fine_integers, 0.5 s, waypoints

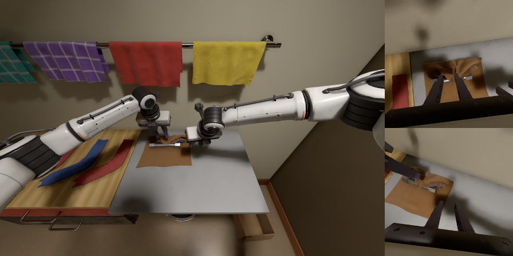R 556 -14 837, 41 19 -89, 26 -96 -8, 36. L 608 154 839, 27 -3 -96, 0 -100 3, 35. Base. Head 0 42. Camera 154 0 1298, 74 0 -67, 0 -100 0
55550,-1356,83699,-29030,-3521,-6710,3582,60832,15360,83901,30820,96,4317,3500,0,0,0,16,7329

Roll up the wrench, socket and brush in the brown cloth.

60865,1801,84525,-29837,-516,-5758,3582,61310,22575,84642,30853,70,3846,3500,-1,1,-2,8,7327
